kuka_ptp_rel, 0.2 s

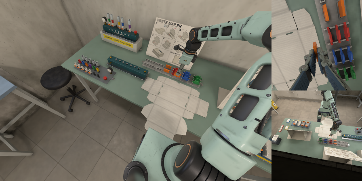R joints 10 49 38 89 -34 55 -51, 567 139 114, 0 0 -100, 100 -1 0, 7. Torso joints 401. Base. Camera -21 168 702, 45 25 -86, 48 -88 0

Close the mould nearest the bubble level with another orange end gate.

PTP_REL {A1 5.84, A2 -3.30, A3 -0.03, A4 6.37, A5 0.48, A6 -3.15, A7 -2.85}
GRIP(0.0)
